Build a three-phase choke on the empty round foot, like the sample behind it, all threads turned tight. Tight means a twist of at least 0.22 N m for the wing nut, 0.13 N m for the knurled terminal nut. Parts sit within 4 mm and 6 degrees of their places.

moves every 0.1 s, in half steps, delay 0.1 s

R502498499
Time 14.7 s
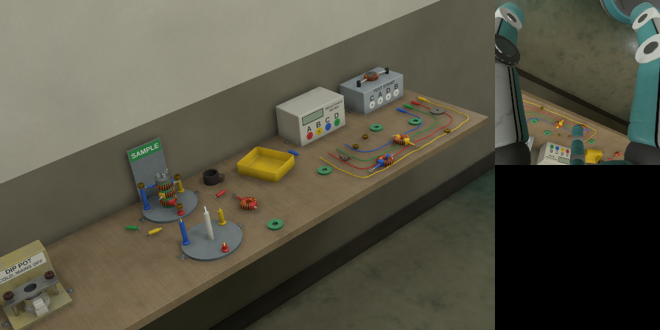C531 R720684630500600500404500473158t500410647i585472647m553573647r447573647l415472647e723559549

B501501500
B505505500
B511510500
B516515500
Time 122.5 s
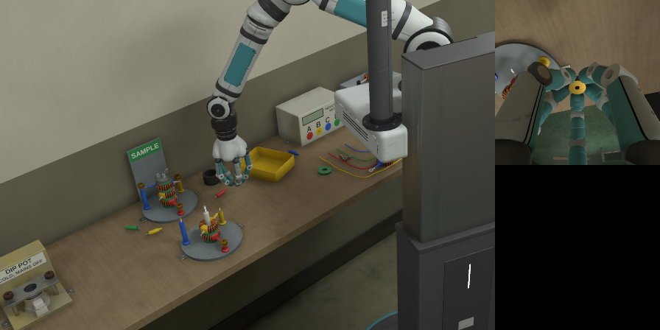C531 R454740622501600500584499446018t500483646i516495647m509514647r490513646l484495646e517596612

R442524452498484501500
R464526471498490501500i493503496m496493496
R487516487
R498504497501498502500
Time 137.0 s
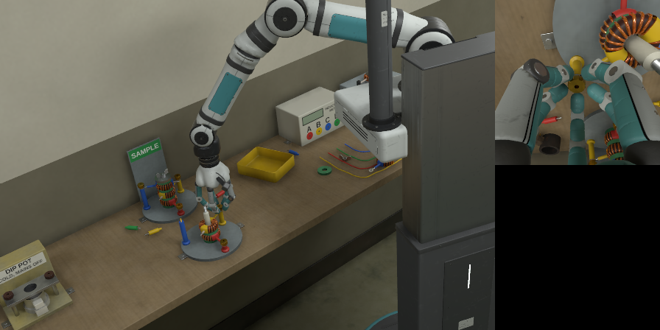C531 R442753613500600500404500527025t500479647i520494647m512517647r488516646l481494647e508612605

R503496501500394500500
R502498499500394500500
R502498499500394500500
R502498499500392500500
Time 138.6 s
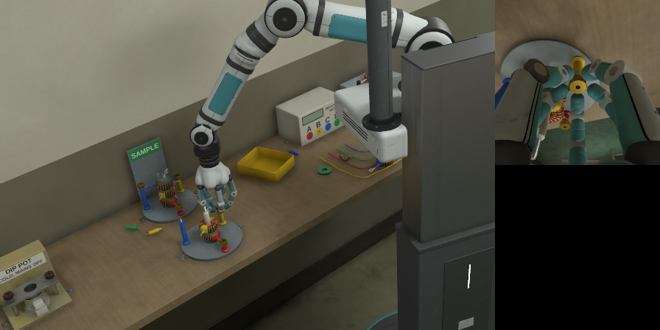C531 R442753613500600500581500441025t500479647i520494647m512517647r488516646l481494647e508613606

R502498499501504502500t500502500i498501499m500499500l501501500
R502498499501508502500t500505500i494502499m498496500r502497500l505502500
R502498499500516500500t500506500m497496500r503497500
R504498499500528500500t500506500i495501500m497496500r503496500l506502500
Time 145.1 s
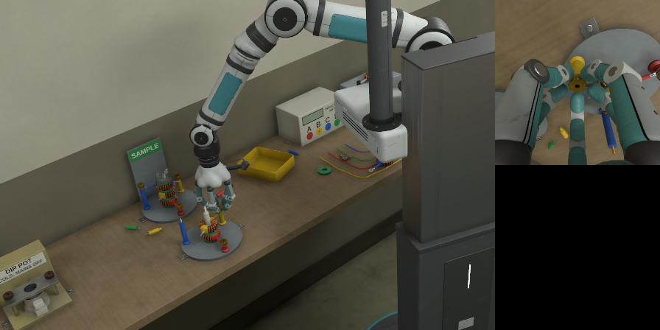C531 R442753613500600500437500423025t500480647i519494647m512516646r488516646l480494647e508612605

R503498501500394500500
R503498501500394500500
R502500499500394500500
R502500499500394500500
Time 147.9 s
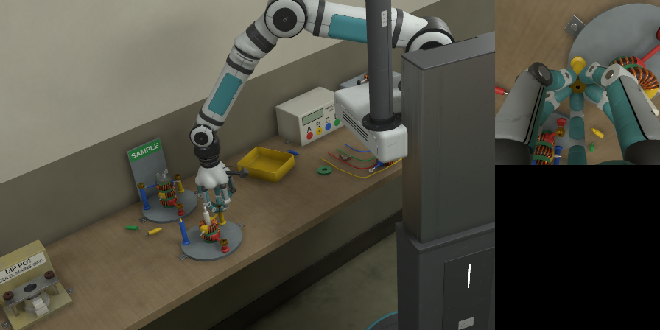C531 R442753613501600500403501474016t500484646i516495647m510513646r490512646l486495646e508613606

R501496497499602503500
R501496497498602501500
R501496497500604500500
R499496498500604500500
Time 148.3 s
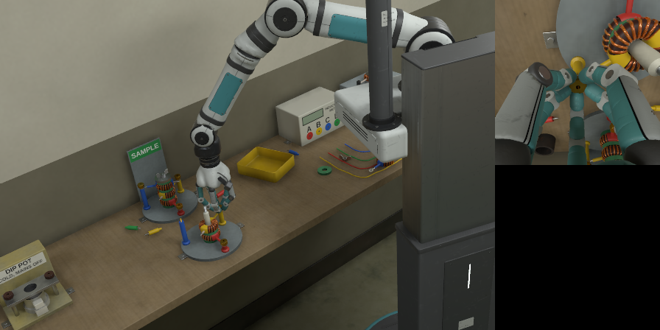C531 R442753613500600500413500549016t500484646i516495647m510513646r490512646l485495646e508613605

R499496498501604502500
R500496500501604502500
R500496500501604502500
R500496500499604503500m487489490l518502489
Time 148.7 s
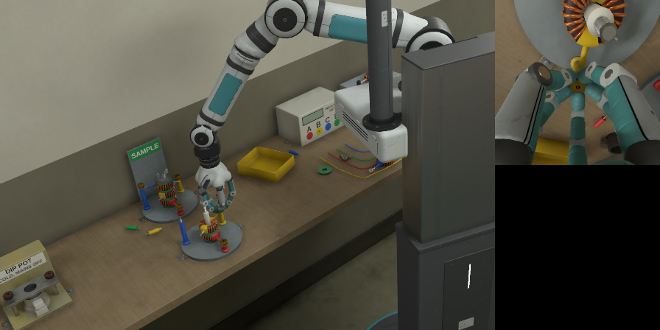C531 R442753613501600500481500598016t500484646i515493646m512512646r492514646l485498646e508613605

R500496500499602503500l518500489
R500496500500600500500i484510490m486490490r507484490l519498489
R500496500500590500500
R500496500501570502500i485513490m485490491r505483491l519495490
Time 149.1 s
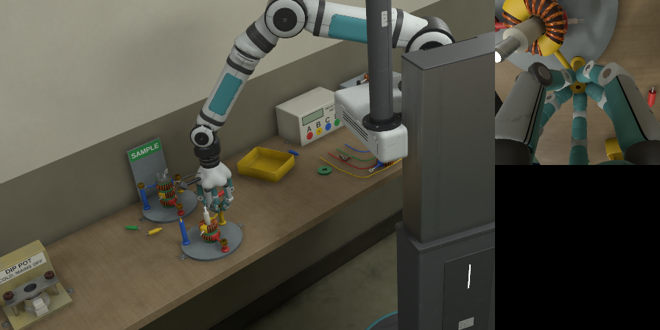C531 R442754613500600500551500586016t500485646i513491646m512512645r494515646l485499646e508613605

R500496500501538502500i486514490m485491491r503482490l520495489
Ri487515490m484491490r502480490
Ri488516490r501480490l519499489
hold
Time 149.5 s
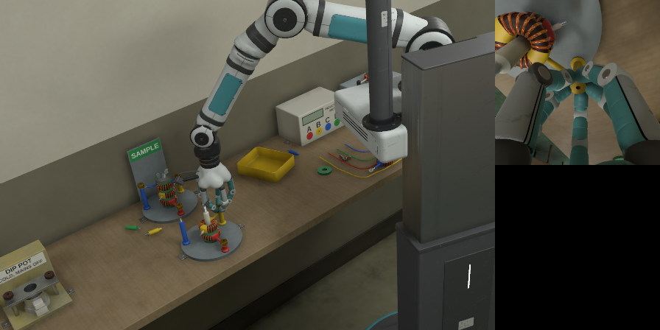C531 R442754613500600500564500577017t500485646i513491646m512512646r494516646l486495646e508613605

Rt500507496i491506494m491493494r501487494l511501494
R503494501t500501499i498501499m499499499r501498499l502500499
Rt500499500i500499500m501500500r501500500l500501500
Ri501500500m500501500r500501500l500500499
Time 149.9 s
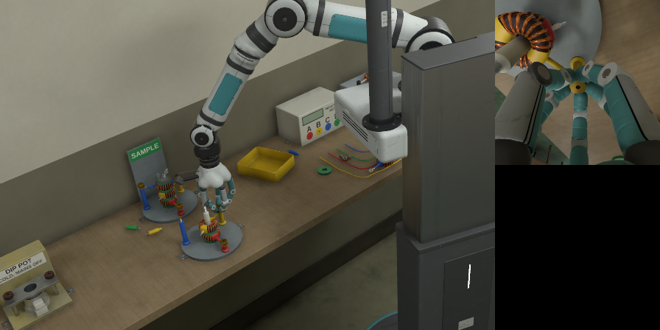C531 R442753613500600500564500577019t500483646i514490646m513512646r494516646l485495646e508613605

R503488501t500500499m500501500l500499500
R505472504t500499499i501501499r499500499l500499499
R508452509t500496499i504500499m502503499r497503499l497498499
R517430511t500493501i508500500m503506500r494504500l493498500
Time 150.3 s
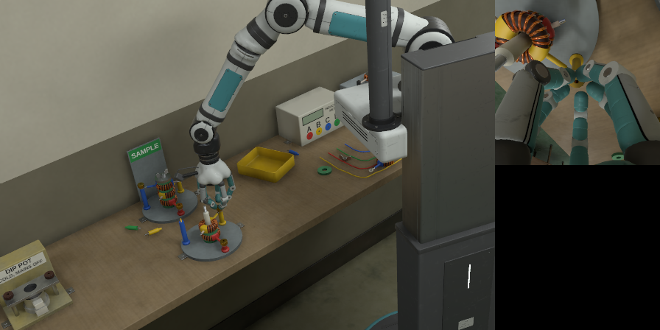C531 R442748614500600500564500577022t500482645i515491646m513514646r493517646l483494646e510608606

R532422520i508500501m502506501r494503501
R555430536t500496501i506501501r495502501
R567448544
R560470540i502501500r498500500
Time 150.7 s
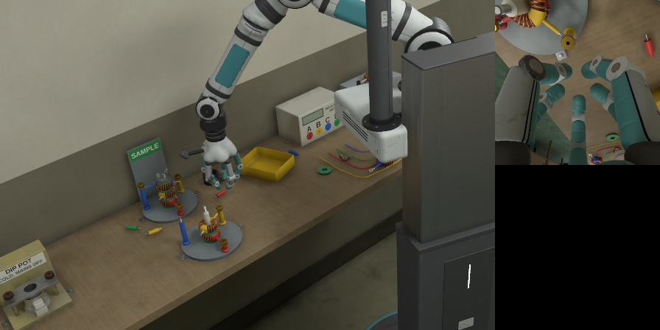C531 R452733621499600500564500577033t500475646i523491647m515519646r487521647l477492646e518593609

R542490528i501501500
R522498512m499501500
R507498503
Rm500501500
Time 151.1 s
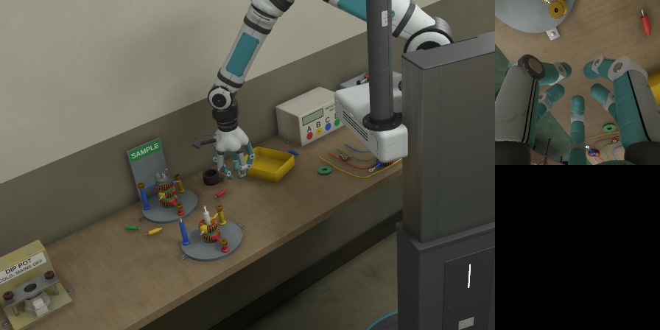C531 R457732625500600500564500577033t500475647i524492646m514520647r486520646l477492646e521590611

hold
Rt500498501i503499501m501502501r499502501l497500501
Rt500485505i520494506m509512505r491512505l480494506
Rt500465506i548485505m522530506r478530506l452485505
Rt500446501i566479494m532544501r468544501l433478494
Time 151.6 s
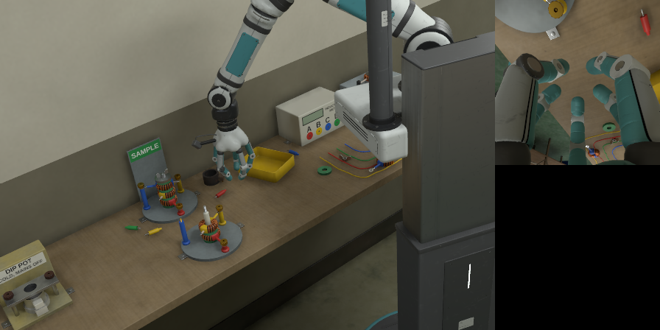C531 R457732625500600500564500577064t500459652i543486653m523532652r477532651l457486653e521590611

Rt500451495i562480483m530541495r470541495l437480483
Ri540487482l460487482
Rt500487496l480493487
Ri512496491l489496491
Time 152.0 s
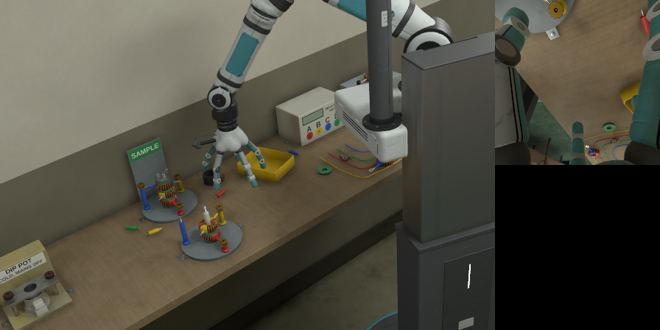C531 R457732625500600500564500577158t500412647i601467638m551570648r449570648l398467638e521590611

Ri509497493l491497492
Ri507498494
R506498501t500504500m498498500r501498500
R514500507500496500500t500508500m496495500r504495500
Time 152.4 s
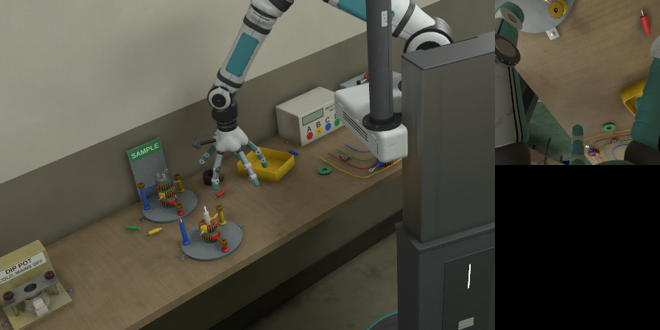C531 R458732625500600500564500577158t500411647i612464630m552572647r448572647l388463629e521590611

R528504517500494500500t500510500m495493500r505492500
R544506526500490500500t500510500m494492500r506491500
R557508536500484500500t500509500m494492500r506491500
R570512548500476500500t500507500m494491500r506492500
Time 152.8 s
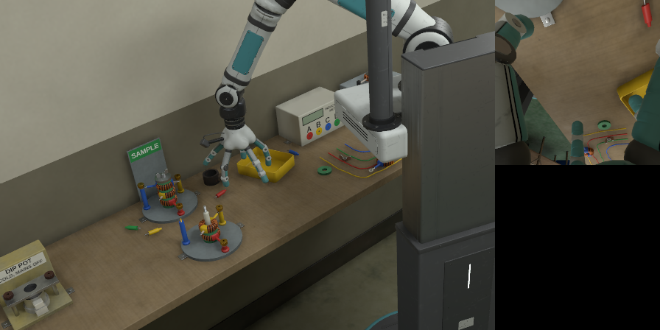C531 R464734629500600500559500581140t500422647i613464629m546564647r454563647l388463629e522589613

R580516553500470500500t500505500m494491500r506491500
R585518557500468500500t500505500m494491500r507491500
R586518558500466500500t500506500m494491500r507491500
R586518558500464500500t500507500m493491500r507491500
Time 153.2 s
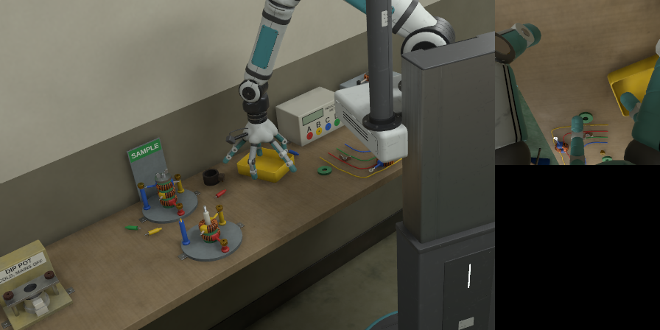C531 R483738643499600500537500593115t500431647i613464629m538552647r463551647l388463629e528586624

R587518556502462499500t500508500m493491500r507491500
R587520556502460499500t500508500m493491500r507491500
R585524557502460499500t500508500m493491500r507490500
R585526557500462500500t500508500m493491498r507490497
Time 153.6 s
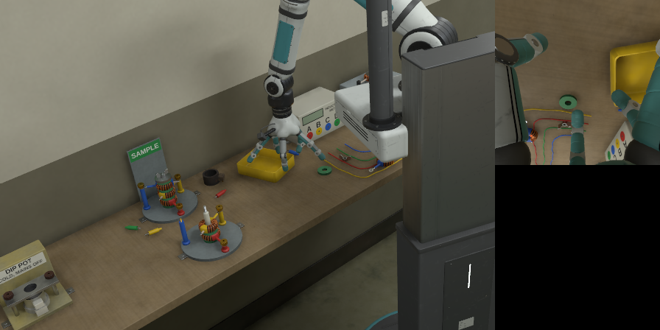C531 R499742654500600500512500599094t500439647i613464629m531542647r470542647l388463629e533585631

R584526555500464500500t500508500m493490494r507490493
R583528553502468499500t500509500m493491491r506492491
R576532551502470499500t500510499m497495494r503496494
R566534543502476499500t500511496m498497496r501498497
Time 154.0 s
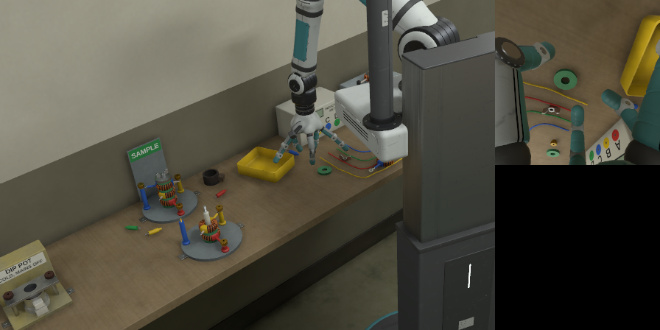C531 R519750668500600500483500599065t500452647i613464629m522530639r479530638l388463629e540590647

R551532534502482499500t500511492
R535530520500488500500t500503498i499500501m499499498r501499499l500500501
R519524511500492500500t500498503i498500502
Rt500502497i500499500r500500499
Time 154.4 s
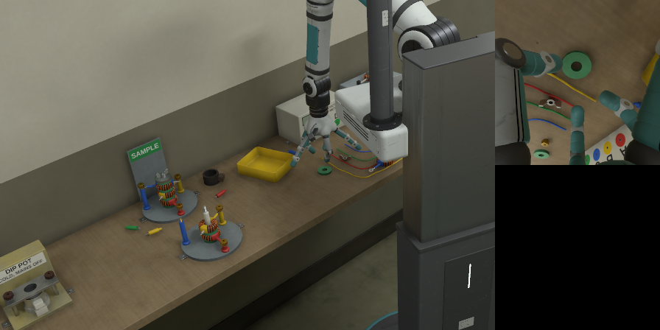C531 R526756673500600500473500596059t500459644i612464630m521528637r479529637l387463629e543595654

Rt500503497i500500501
R503498498i499501501l501501501
Rt500502497i500500499m501501501l500500499
R503502498t500504495m499499498r501498498l499500499
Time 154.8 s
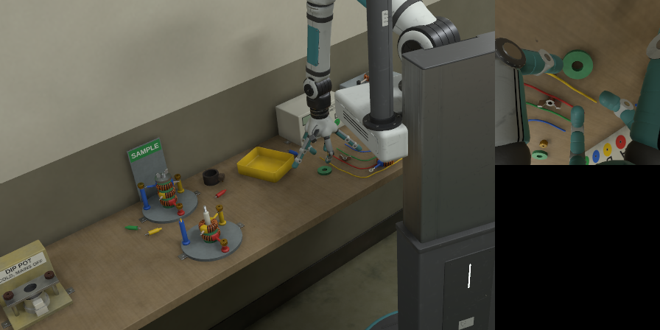C531 R527757673500600500473500596057t500462640i610464632m521529637r479529637l388464630e543595654

R502514499t500503498i503499498m500499500r501499500l499500500
R502530499t500500499m500500499r500499499l499500500
R502548499t500501499i503499497m500499500
R502554499t500499500i501500499r500500499l501500501
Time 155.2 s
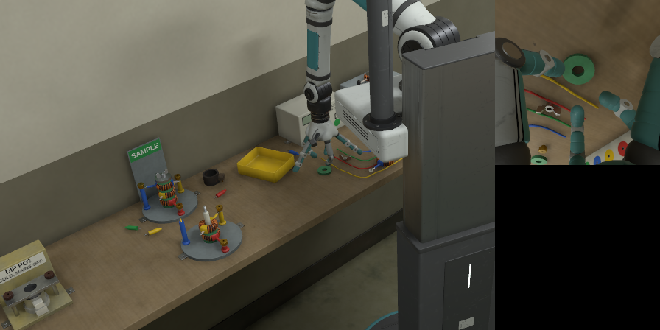C531 R526763673500600500473500596053t500465637i612464630m520528636r480528636l387464629e541601657

R503550498t500501498i501500499m499499498r501500499
R502540499t500501500i500501500m499500500
R502526499t500501499i501500499m500500499
R503514498t500501499l500500499
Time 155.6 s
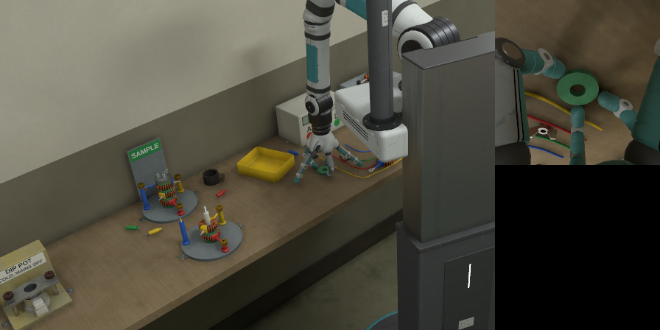C531 R526772673500600500473500596052t500466635i612464630m520527635r480528635l388464630e539608659

R503508501t500501499i501499499
hold
Rt500500501
Rl498499498
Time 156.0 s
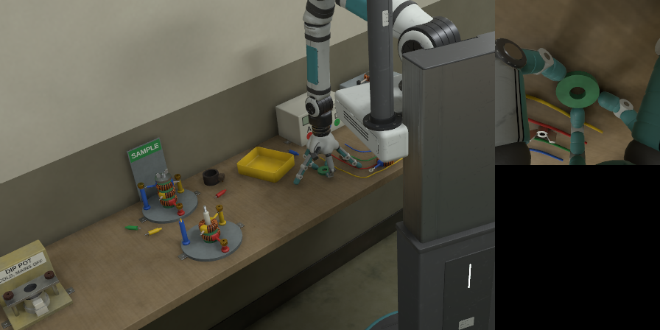C531 R526773673500600500473500596050t500467633i613463629m520526633r481527633l391465633e538610660

Rt500502499m498498499r502498499l496499496
Rt500505499m496496499r503496499
hold
Rm497496500r503496500
Rt500498501m499500500r500499500
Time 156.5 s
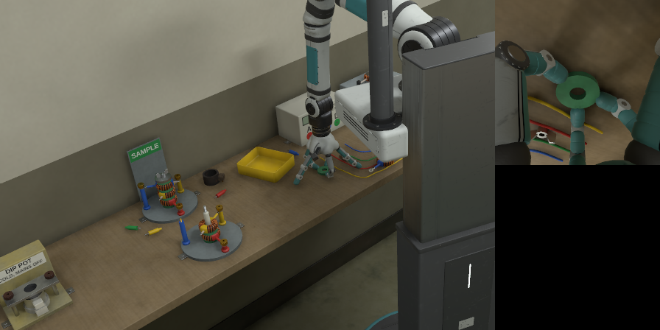C531 R526773673500600500473500596043t500471632i613463629m517524632r482524632l391465633e538610660

Rt500501499i496501503m498498498r502497498l498499498
Rt500505498i494502505m497496497r504495497l501500501
Rt500507497i494502505m496495497r504494497l504501504
Rt500506497i494502505m496495497l506502505
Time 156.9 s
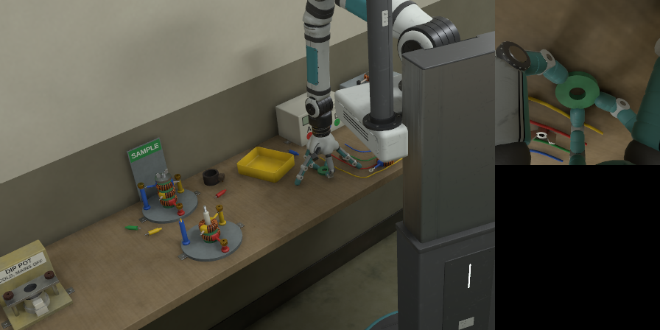C531 R527773673500600500473500596041t500471632i609465632m517522631r483523632l391465633e538610660

Rt500507496i494502505m495494497r505493497l507502506
Ri494502505
Rl508502506
hold
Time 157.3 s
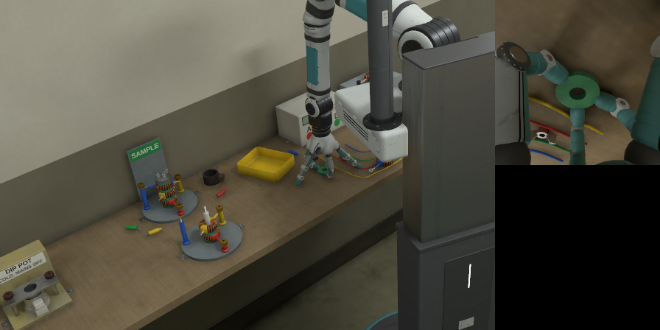C531 R527773673500600499473501596041t500471632i608465634m517522632r484523632l393465634e538610660

hold
R502496499
R502480499
R497462495i494502505r504494497
R488440486t500508496i494502504l505502503
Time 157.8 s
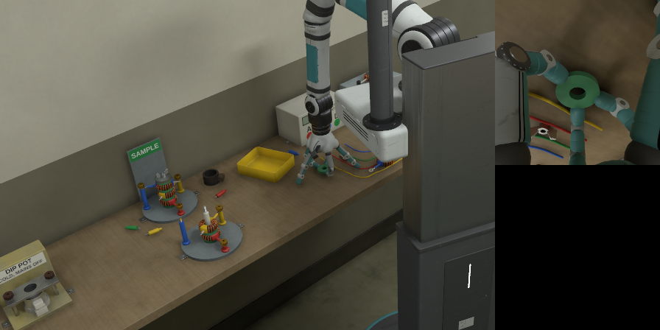C531 R526771673500600500473500596041t500471632i604467637m517522632r484523632l398467639e539609659

R474426474501498502500i494502504
R450422456500496500500i494502504r504493496l504501502
R432428440500496500500i494502504l505502503
R421436430500494500500
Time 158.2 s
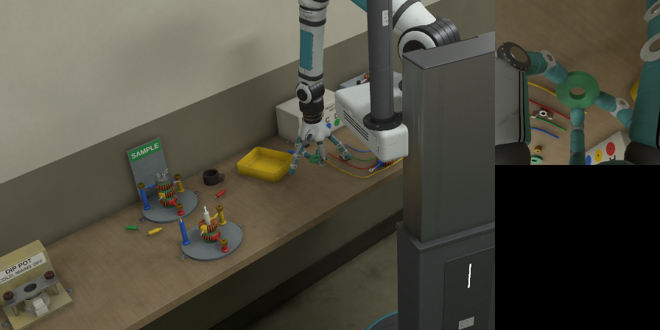C531 R516754664500600500471500596041t500471632i596469642m517522632r483522632l404469642e537593646

R417446428500494500500i497501501l505502502
R413452426500494500500
R412458424498494501500i499500500m496495497l503501501
R411462422498494501500i497501501l502501501
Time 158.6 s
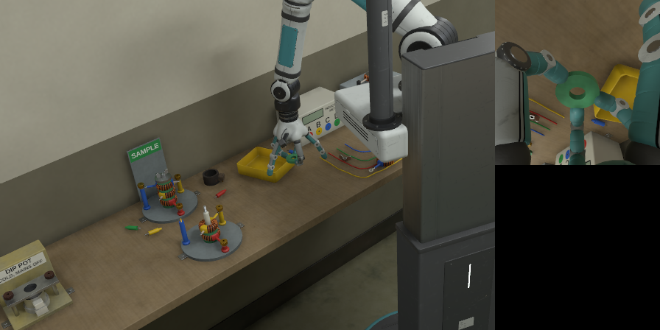C531 R497743648500600501467499594041t500471632i593470644m517522632r483522632l409471644e531586629

R411466422498494501500
R408470422498492501500
R408474422498492501500
R408476422500494500500
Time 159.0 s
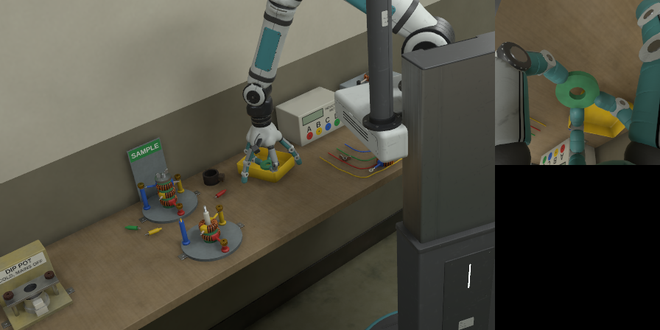C531 R479737633500600500462500593041t500471632i590471645m517522632r483522632l410471645e527585619

R408480422500494500500
R407482420498494501500
R407486420498494501500
R408490422499494503500
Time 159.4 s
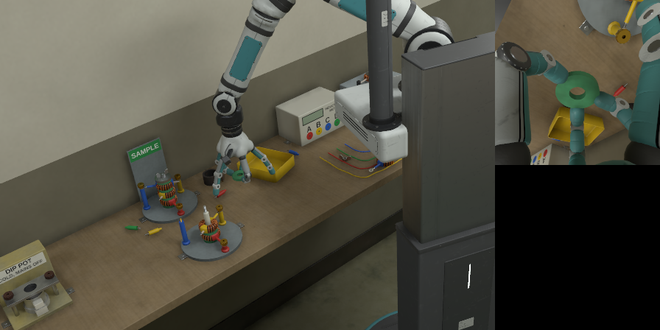C531 R456733614501600500458500591041t500471632i590471645m517522632r483522632l410471645e519591605

R411498422499494503500
R418504429498494501500
R431512442
R455520460
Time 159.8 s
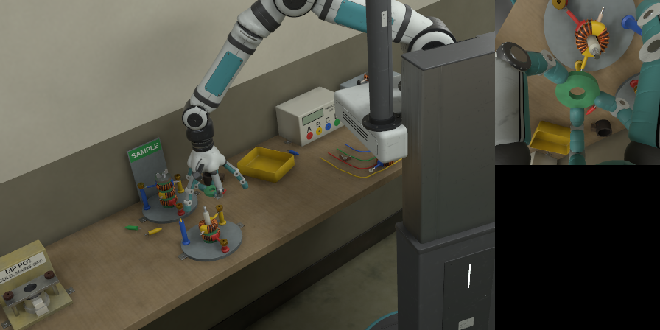C531 R439734600501600500454500589041t500471632i590471645m517522632r483522632l411471645e514599599

R476522478
R492512491
R500502500501498502500
hold
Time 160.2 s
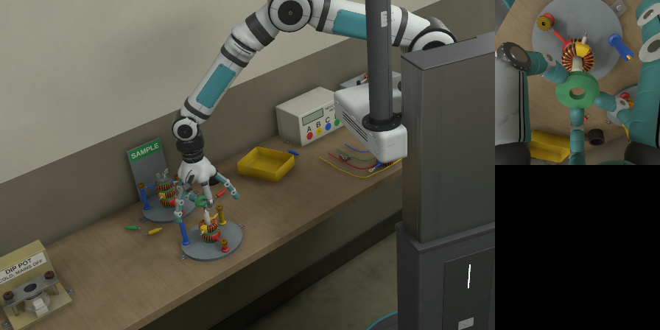C531 R434738596500600500454500589041t500471632i590471645m517522632r483522632l411471645e510606596

hold
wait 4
R503514501
R503530501
R504542502
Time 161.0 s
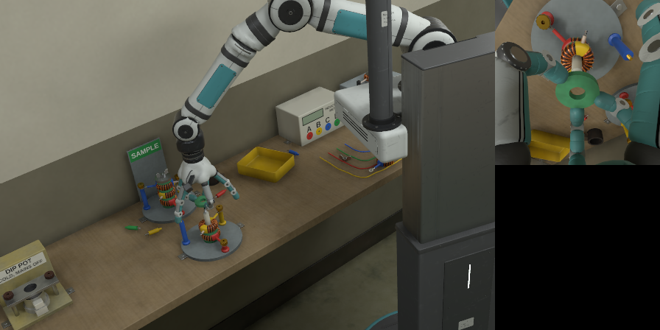C531 R434740596500600501454500589041t500471632i590471645m517522632r483522632l411471645e509608596

R503542501
R503542501
R502540499
R503538501t500508494m496495498
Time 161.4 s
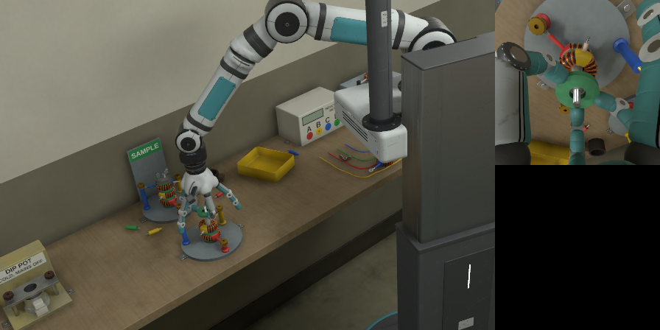C531 R434748596500600501454500589041t500471632i590471645m517522632r483522632l411471645e507613596

R504534499
R503518501
R502504499
R502498499498500501500
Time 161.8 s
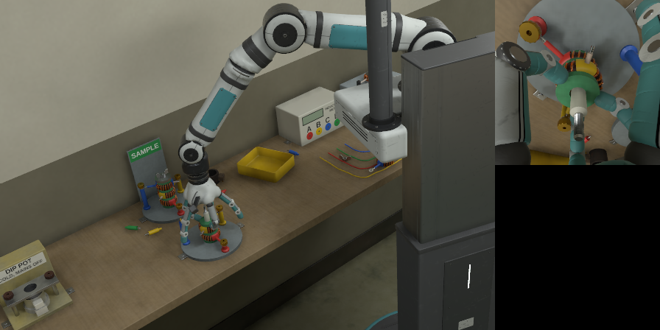C531 R434756596500600501454500589041t500471632i590471645m517522632r483523632l411471645e506619596

hold
hold
Rt500506497m497496498r503495498
R503496501t500502499m499499499r501498499
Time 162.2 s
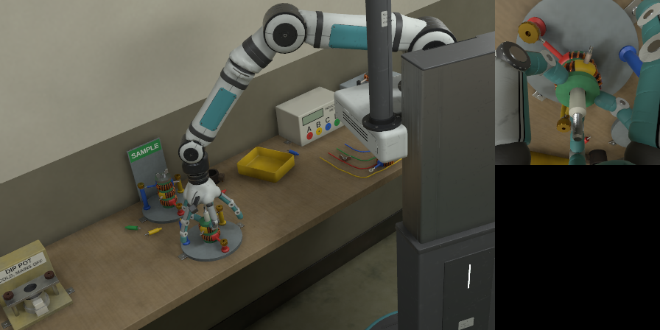C531 R434756596500600500454500589041t500471632i590471645m517522632r483523632l411471645e506619596

R503494501t500500501m500501500r500501500
R502492499t500499501
R502478499t500499501m500501500r500501500
R504458499t500499502m501501500r499500500
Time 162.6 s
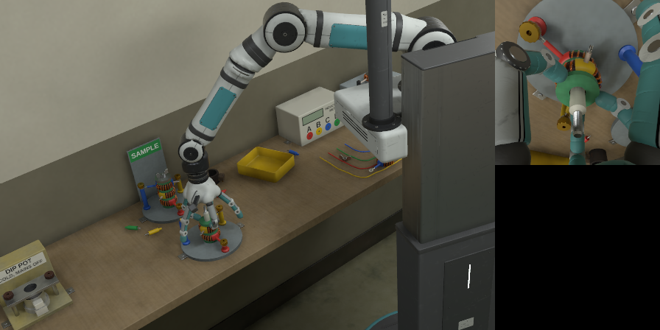C531 R434754596500600500454500589044t500469633i590471645m518523633r483524633l411471645e506617596

R513428506t500497504m502502500r498502500
R526410514t500498503m502502500r498502501
R549416528t500499501i509497495m503504503r498504503l491497495
R569438536t500500498i516495491m502503503r498503503l487495492
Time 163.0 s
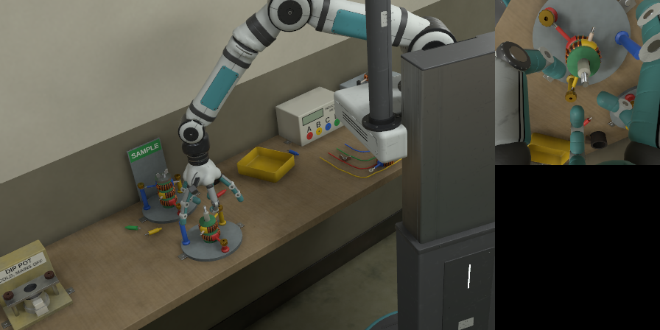C531 R438739598499600500454500589049t500467637i590471645m519525633r481526633l410471645e510606597

R568464534t500499499i516495490l487495492
R554484527i513496490m500501501l488496492
R529496515i508497493l491497493
Ri506498495l492497494
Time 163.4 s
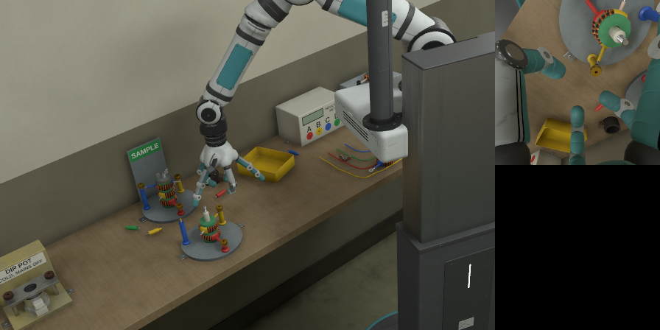C531 R451733605499600500454500589053t500466635i608465634m521528636r480528636l395466635e518593601

R502498499i504499497l494498495
hold
hold
Rl498500498
R503498501t500497502i499500501m501502502r499502502l499500499
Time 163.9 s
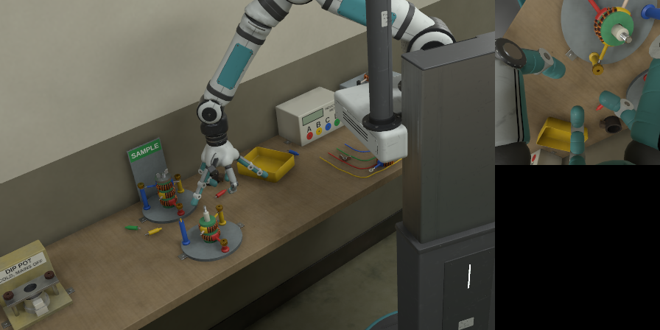C531 R451732605500600500454500589053t500466636i613464629m521528636r480528636l389464631e518592601

Rt500485509i492502506m508512509r492512509l505502504
Rt500465513i483505512m520528513r480528513l515505510
Rt500453509i477507515m526536509r474536509l521507513
Ri481506511m523532502r476532502l517505509
Rt500479497m514520497r485520497l509503503
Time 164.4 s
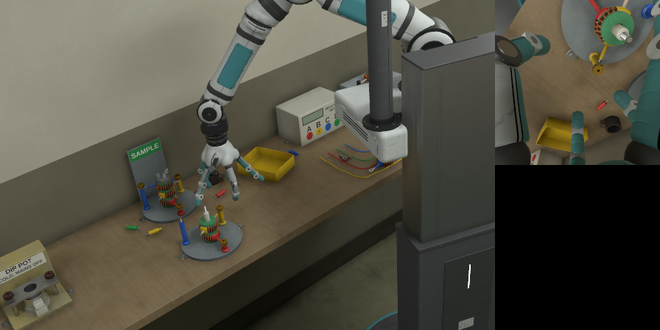C531 R451732605500600500454500589132t500424649i595469642m543559650r458559649l409471646e518592601

Rt500491497
Rt500494499r498503499
Rt500497500
hold
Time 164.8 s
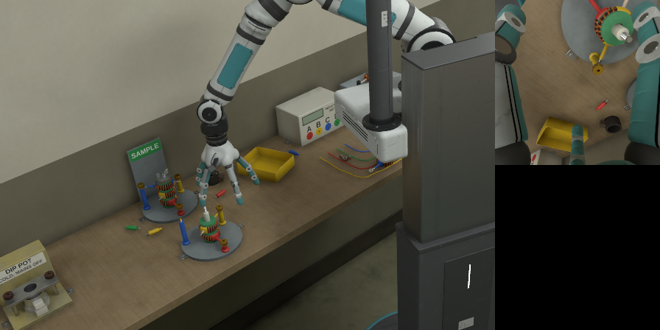C531 R451732605500600500454500589158t500409647i586472646m552572647r447573647l415473647e518592601

R511500505t500509500i496501500m498497500r502497500l503501500
R525500512500502500500t500513500i493503500m496494500r504494500l506502500
R547502524i490503500m494492500r506492500l509503500
R573504538500504500500t500508500i490503500m494491500r506492500l510503500
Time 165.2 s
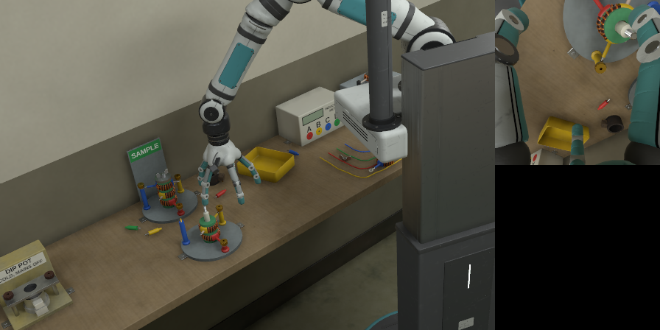C531 R453733606500600500454500589154t500417647i582473647m550569647r450569647l418474647e519591602

R595508550500506500500t500506500i490503500m494491500r506492500l510503500
R609510557500508500500t500505500i490503500m494491500r506491500l510503500
R614510561500508500500t500504500i490504500m494491500r506491500l510503500
R615510563502508499500t500505500i489504500m493491500r506491500l511503500
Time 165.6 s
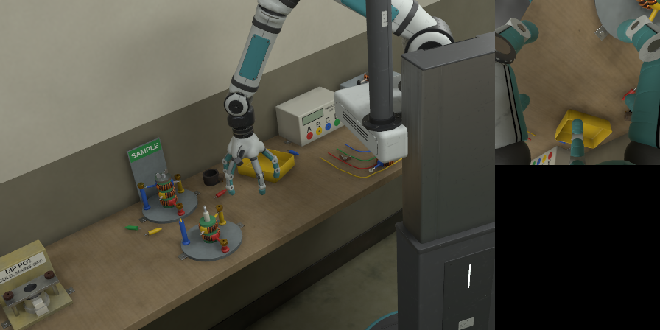C531 R475735618500600500459500591127t500427647i568478647m542557647r458558647l432478647e526583610

R617512562502510499500t500506500i489504500m493491500r506491500l511503500
R616512560500510500500t500507500i489503500m493491500r507491500l511504500
R617512562500510500500t500508500i489503500m493491500r507491500l511504500
R617512562502512499500t500508500i489503500m493491500r507491500l511504500
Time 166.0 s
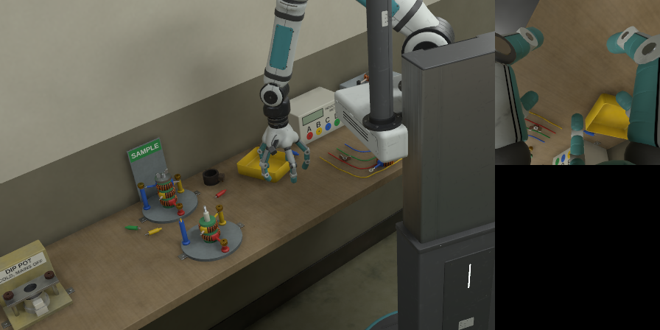C531 R496737630499600500464500593108t500434647i557482647m535548647r464548647l443481647e532580618

R617514562502512499500t500509500i489504500m493490500r507491500l511504500
R616514560502510499500t500509500i494502500m497496500r504495500l506502500
R614514561502510499500t500509500i495502500m497496500r503496500l505502500
R615516563499512498500t500510500i496501500m498497500r503496500l504501500
